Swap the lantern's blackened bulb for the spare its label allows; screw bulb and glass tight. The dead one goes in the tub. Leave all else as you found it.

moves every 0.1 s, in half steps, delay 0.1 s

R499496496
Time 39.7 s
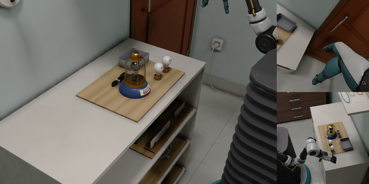C535 R591632604500600500423500564096t515488623i521606624m504606625r487607622l472604602e642647555

R499498496
Re512496498
Re517490491
Re520484488
Re523482483
Re525480481
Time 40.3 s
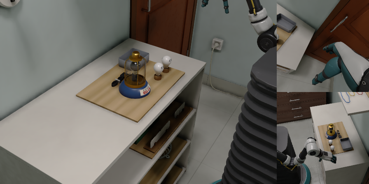C535 R591632604500600500423500564096t515488623i521606624m504606625r487607622l472604602e644645554

Re527476481
Re525476481
Re523478483
Re520480486
Re517484491
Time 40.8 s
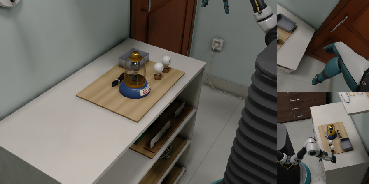C535 R591632604500600500423500564096t515488623i521606624m504606625r487607622l472604602e648639548

R500496498
R500496498
hold
hold
hold
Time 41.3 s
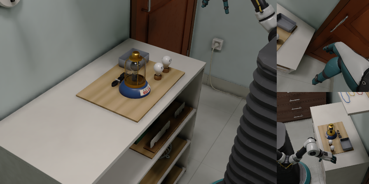C535 R591633604500600499423500564096t515488623i521606624m504606625r487607622l472604602e650637547

hold
hold
B500505507
B501515520
B502526535
B502537548
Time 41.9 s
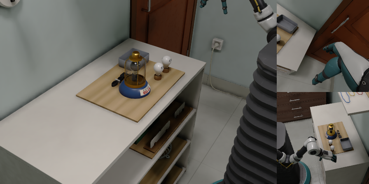C535 R587632602500600499422500562096t515488623i521606624m504606625r487607622l472604602e646637545

B502545559
B502551567
B501553571
B501554572
B501551568
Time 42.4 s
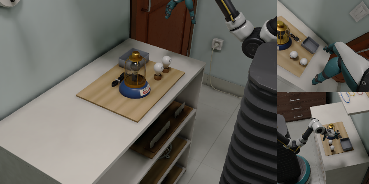C535 R542632566500600500410501543096t515488623i521606624m504606625r487607622l472604602e613637525

R506496501 B501546562
B501539553
B501531541
B501520526
B501508511
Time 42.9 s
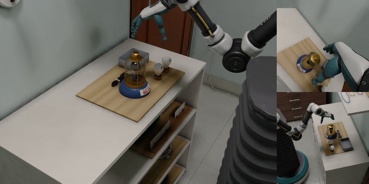C535 R511632524501600500403500522096t515488623i521606624m504606625r487607622l472604602e590637501

hold
hold
hold
hold
hold
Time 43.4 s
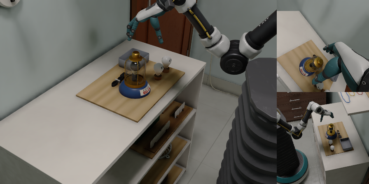C535 R509633521500600499402500521096t515488623i521606624m504606625r487607622l472604602e587637498

hold
hold
hold
R502498500
Rr500499500
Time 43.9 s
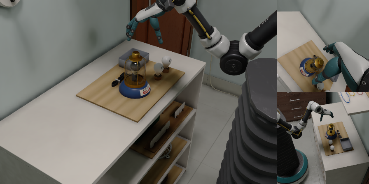C535 R508632520500600500402500520096t515488623i521606624m504606625r487607622l472604602e587637498

Ri501500500m501500500r500482501l500495503
Ri502500500r501452490l503467506
Rm502500500r502437461l507440489
Ri502500500r502454449l507441461
Rr502480458l502468454
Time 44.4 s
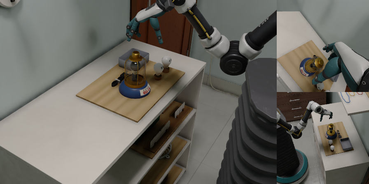C535 R508632520500600500402500520096t515488623i523605624m505606625r488560611l476572608e587637497

Rr501497482l501493467
Rl501501490
R502496498500502500500t500504501i500494501m500495500r500500495l501500496
R498500500500516500500t500512501i500485501m500488500
R494504503500532500500t500511501i500486501m500488500
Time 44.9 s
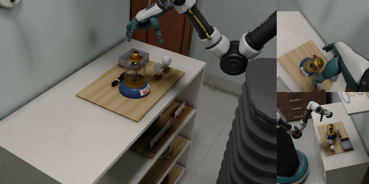C535 R508632520500600500402500522096t515490624i524602625m506604625r490540568l479539561e586637496

R491510508500552500500t500513500i500489500m500488500
R490516512500570500500t500512500i500489500m500488500
R490520514502582500500t500513500i500489500m500488500
R489520516502590500500t500503500i500501500m500493500
R487520519502594500500t500509500i500498500r500500499l500500499
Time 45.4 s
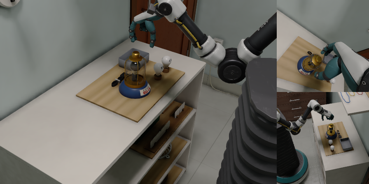C535 R506636523500600499425501566062t515508624i524583626m506586625r490540566l479539560e581637483

R487522519502594498500t500502500i500497500m500497500r500501500
R487522519502594498500t500504500i500496500m500496500
R487520519502590500500t500502500m500498500
R490516514500580500500t501516498i499494499m500492498r500500498l500501499
R492512512500568500500t500504500i500497500m500497500r500499500l501500500
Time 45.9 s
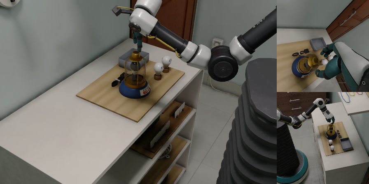C535 R502642529500600499499501600052t515514624i524580626m506580625r490541566l479539559e569630478

R496508509502550500500t500498500i500499500m501500500l500500501
R497504505502534500500t499492501m500503501r500500501
R500500502500520502500
hold
hold
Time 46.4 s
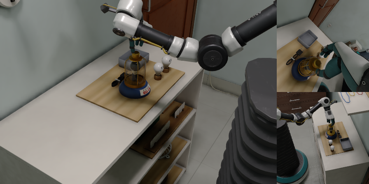C535 R501645531500600500540500592048t515515625i524578626m506578625r490540566l478539560e562623481

hold
hold
hold
R501496496
R501494496
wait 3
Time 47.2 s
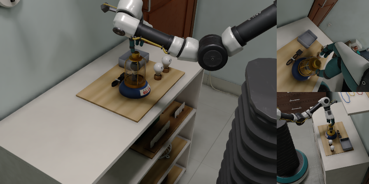C535 R501645531500600500540500592049t515515625i524578626m506579625r490540566l478539560e562623481

R504508497500502500500t500506500i500495500m500495500
R504520497500506500500
R504530497500508500500t500506500i500495500m500495500
R502532498500508500500t500505500i500494500m500495500
R502526498500506500500t500505500i500494500m500495500
R502516500502504500500i500494500m500495500
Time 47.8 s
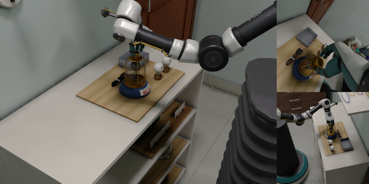C535 R501651531500600499544501590037t515521625i524572626m506573625r490540566l478539560e562624481

R502506498t500505500i500494500m500495500
Rt500505500i500497500m500495500
Rt500500499i500499500m500495500
Rt500506499i499495499m500498499
R502498498t501518495i499489497m500493497r500500498l501500498
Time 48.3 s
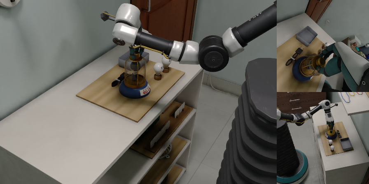C535 R501654531500600500546500589028t515525625i524568626m506566626r490540566l478539560e562624481

Rt502528491i498484495m500489495r500500497
Rt502523493i498487496m500490496l501501497
Rt502523493i498487496r500500497l501500497
R502496498500496500500r500500497
R502496498500478500500r500500497l500500498
R502496498500460500500t502524492i498486496m500490496r500500497l500500498
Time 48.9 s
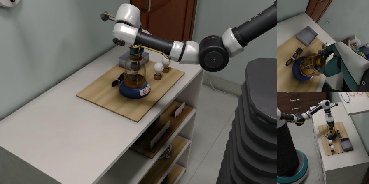C535 R501654531500600500545500589024t515527624i524566626m506565625r490540562l479539556e563624481

R502496498500448500500t502527490i498484495m500489495l500500498
R500496498500444500500t501530489i497482494m500488495r500501497l500501498
R500496498500428502500t500531488m500487495l500501498
R500496498498412502500l500501498
R501496496500400500500t500528490i498483495m500489496r499501498l500501498
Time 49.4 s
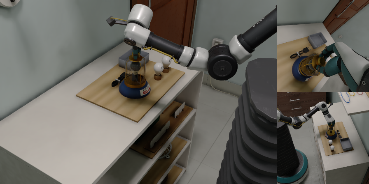C535 R501654531500600500500500600024t517527624i524566626m506565625r490541558l479540553e572632479

R501496496500398500500t501524492i498486496m499490496
R501496496500394500500t502526491i498484495m499488495l500501499
R501496496500394500500t504529489i497483494m499486494r500502499
R501496496500394500500t504531488i497482494
R501496496498396500500
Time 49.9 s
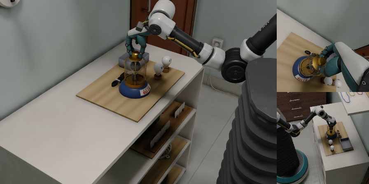C535 R501654531501600500419500559024t514528624i524566626m506566625r490542556l478541551e587639490

R501496496498394500500
R503496495498394500500
R503496495498396500500
R503496495498396500500
R503496495498394500500
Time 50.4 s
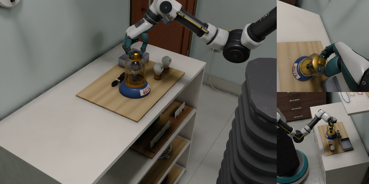C535 R501653531500600501405500469024t514528624i524566626m505565625r490543556l478542551e592632514

R503496495500394500500
R503496495500394500500
R503494495500400500500
R503494493498434498500
hold
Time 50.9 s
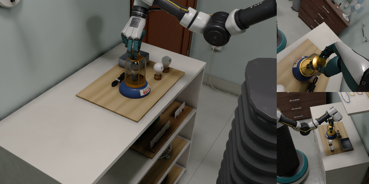C535 R501653532500600500469500405024t513527624i524566626m505565625r490543556l478542551e572617516

Rt506531488
hold
Rt505524492i498487496m500490496
Rt501508498i500496499m500496499
R503496495502502500500t500499500i500501500m500501500
Rt500497500i500503500m500503500
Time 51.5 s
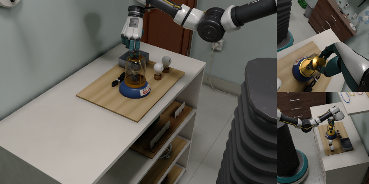C535 R501653531500600499481499402024t513526624i523566626m505565625r490543556l478542551e569614515

R504498497502508500500t500496500i500506500m500506500
R504498497500544500500t501495500i500507500m501508500r500498504l500499504
R502498500500582500500t502496500i500505500m501505500l500499503
R504498499500602500500t502498500i500502500r500498507l501498506
R502496498500604500500t501500500r500500504l500500503
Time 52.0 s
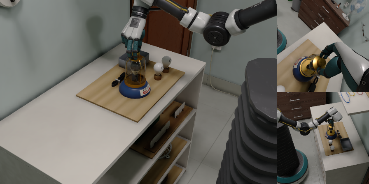C535 R501653531501600500452500412038t514520625i524573626m506573625r490542559l478541553e578620517

R501496496500604500500r500500504l500500503
R499496494500606502500t500501500r500500502l500500502
R499498494500606502500r500500502
R499496496500604500500r500500502
R502498498502606498500l501500501
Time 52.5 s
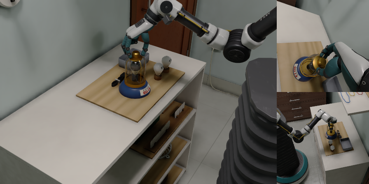C535 R501653531500600499401500487038t515520624i524573626m506573625r490541564l478540558e594634510

R502498498502604498500r500499501
R502498498502604498500r500499501
R500498498502606498500l500499501
R500498498502606498500
R501498496502606498500
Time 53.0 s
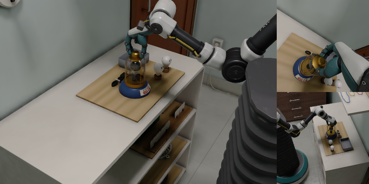C535 R501653531500600499431500573038t515520624i524573626m506573625r490540566l479540559e585639487

R501498496502604498500
R501498496500606498500
R499496496500606498500
R500496498502600498500
R502494498502564498500
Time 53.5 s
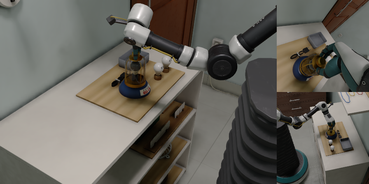C535 R501653531499600499528501596038t515520624i524573626m506573625r490540566l478539560e564626480

hold
R504496497500504500500
R504496497
hold
Rt500505500i500494500m500495500
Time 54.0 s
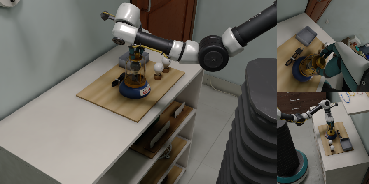C535 R501653531500600500547500588038t515520624i524573626m506573625r490540566l478539560e562624481

hold
R502496498500498500500t500505500i500494500m500495500
R502496498t500505500i500494500m500495500
Rt500505500i500499500m500495500
Rt500499500m500495500
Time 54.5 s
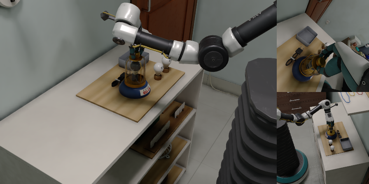C535 R501653531500600500546500589027t515525625i524567626m506567625r490540566l478539560e562624481

R502498498500492500500t501511497i499492498m500496498r500500499l501500499
R500498498500458500500t502523493i498486496m500491496r500500497l501500497
R500498498498420500500t502524493
R502496498500400502500t502524492i498487496m500491496r500500497
R502496498500396502500t503526491i498485495m500489495r500500497l501500497
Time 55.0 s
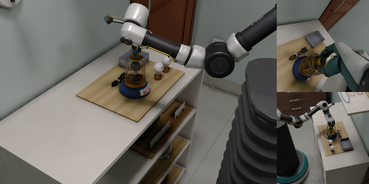C535 R501653531500600499509501600024t514527624i524566626m506566625r490540564l479539557e568629480

R502496498500396500500t504529489i498484494m499488494
R502496498500396500500t504530488i498483494m499487494r500500497
R502496498500396502500r500500497l500500498
R502494498500394502500t504530489m500487495l500500498
R501494496500394500500
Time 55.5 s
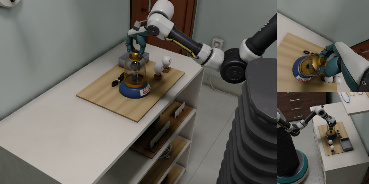C535 R501653531500600500425500566023t515527624i525566625m506565624r491540559l479539554e585639487

R501494496500394500500r500501498l500501499
R501496496500394500500
R501496496498394500500
R501496496498394500500r499501499l500501499
R501496496498394500500
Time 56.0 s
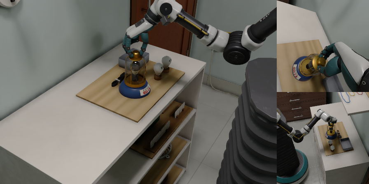C535 R501653532501600500403501476024t514527624i525566625m506566625r491540557l479540552e593634510

R503494495498396500500
R503494495498396500500t505530489r500501499l500501499
R503496495500396500500
R503494495500402500500
R503494495500436500500t506530489r500502499
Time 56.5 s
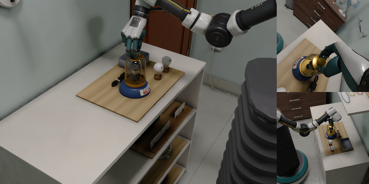C535 R501653532500600500462500408024t514527624i525566625m506565625r490542556l478541551e577620517

R503494495500474500500
R505494495
hold
Rt504523492i497487496m500490496
Rt502508498i499496499m500497499
R503496495t500499500i500501500m500501500
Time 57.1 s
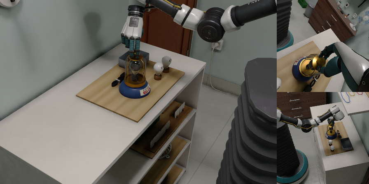C535 R501653531500600500481500402024t514527624i524566625m506565625r490543555l478542551e569614515

Rt501497500i501503500m500503500
R504498497500510500500t501496500i501506500m500505500
R504498499500544500500t501495500i500507500m500508500r500498504l500499504
R502498500502582500500t501496500i499505500m500505500l500499503
R502498500502600500500t501498500i499502500r500498507l501498506
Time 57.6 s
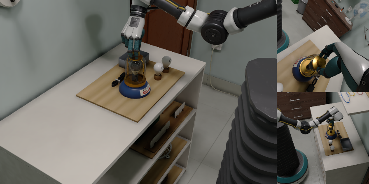C535 R501653531500600500461500408037t515521624i525572625m506572625r490542557l478541552e572617516

R504496497500606500500t500501500i499500500l500499503
R501496496500604502500t500501500r500500502
R499496496500604502500r500500502l500500502
R499498494500606500500r500500502
R499498496500606500500
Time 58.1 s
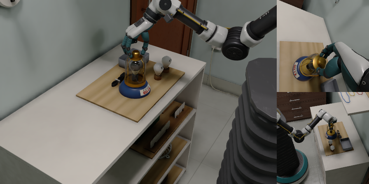C535 R501653531500600500403500477038t515520624i524573625m506573625r490541563l478539557e592631514

R500498498500604500500r500500502l501500502
R502496498502604500500
R502498498502604498500r500499501
R501498496502606498500r500499501
R499498496502606498500
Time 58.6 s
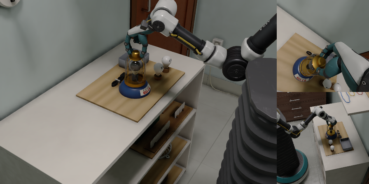C535 R501653531500600499425500566038t515520624i524573625m506573625r490540566l479539559e588639491

R499498496502606498500
R500498498500606498500
R502498498500604498500
R501496496500604498500
R501496496502598498500
